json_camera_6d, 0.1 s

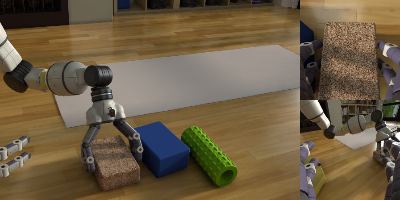R -500 132 1085, 20 -40 89, 98 17 -14, 202, tips 29 -117 235, 29 116 235, -29 116 235, -29 -116 235. L -141 236 1348, 18 98 -6, -92 15 -37, 158, tips 29 92 235, 29 -92 234, -29 -92 234, -29 92 234. Camera 924, 5 -87 -49
{"right": {"position": [-0.500, 0.132, 1.085], "rotation": [0.097, -0.899, -0.426, 0.976, 0.170, -0.137], "gripper": 0.202, "thumb": [0.029, -0.117, 0.235], "index": [0.029, 0.116, 0.235], "middle": [-0.029, 0.116, 0.235], "ring": [-0.029, -0.116, 0.235]}, "left": {"position": [-0.141, 0.236, 1.348], "rotation": [0.350, -0.125, -0.928, -0.919, 0.147, -0.367], "gripper": 0.158, "thumb": [0.029, 0.092, 0.235], "index": [0.029, -0.092, 0.234], "middle": [-0.029, -0.092, 0.234], "ring": [-0.029, 0.092, 0.234]}}

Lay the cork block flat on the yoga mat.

{"right": {"position": [-0.500, 0.132, 1.085], "rotation": [0.097, -0.899, -0.427, 0.976, 0.171, -0.138], "gripper": 0.202, "thumb": [0.029, -0.117, 0.235], "index": [0.029, 0.116, 0.235], "middle": [-0.029, 0.116, 0.235], "ring": [-0.029, -0.116, 0.235]}, "left": {"position": [-0.141, 0.240, 1.352], "rotation": [0.352, -0.125, -0.928, -0.917, 0.153, -0.368], "gripper": 0.159, "thumb": [0.029, 0.092, 0.235], "index": [0.029, -0.092, 0.234], "middle": [-0.029, -0.092, 0.234], "ring": [-0.029, 0.092, 0.234]}}
